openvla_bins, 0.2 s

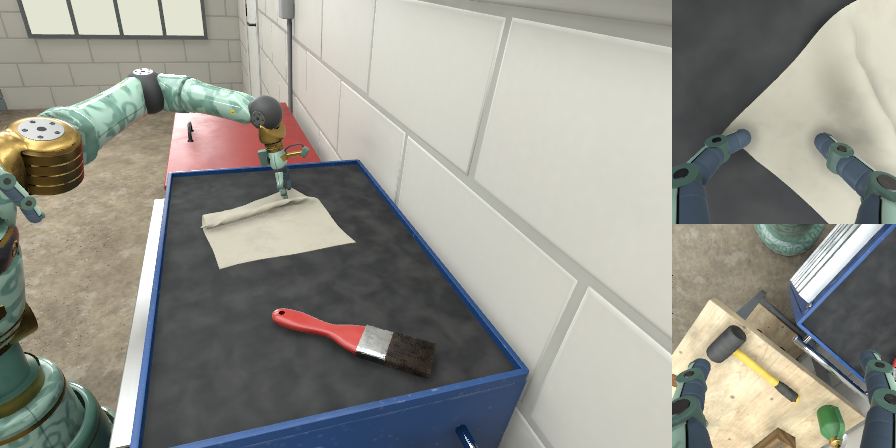R -254 12 280, -5 85 52, 49 -44 75, 83, tips 0 -50 96, 0 49 97. L -106 -70 901, 18 84 51, -5 52 -85, 36, tips 0 23 96, 0 -24 96. Camera 425, 4 -85 -52

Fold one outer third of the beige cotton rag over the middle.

128 128 128 128 128 128 255 128 128 128 128 128 128 128 129 126 128 128 128 59 128 125 128 128 131 128
